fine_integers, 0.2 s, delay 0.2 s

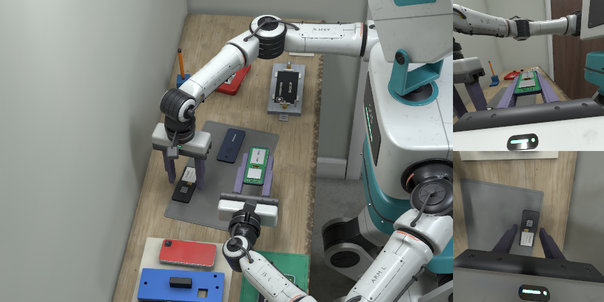R 564 -43 25, 1 0 -100, 96 -29 1, 61. L 389 -21 113, -18 -98 0, -98 18 0, 47. Base. Camera 414 1107 1428, 3 -66 -75, -100 0 -4
56408,-4299,2512,25240,18633,50,6114,38932,-2123,11291,10781,-12891,10790,4750,0,0,0

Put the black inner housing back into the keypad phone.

56425,-4277,1524,25228,18635,50,5614,38961,-2132,11288,10790,-12887,10797,3733,-19,-5,0
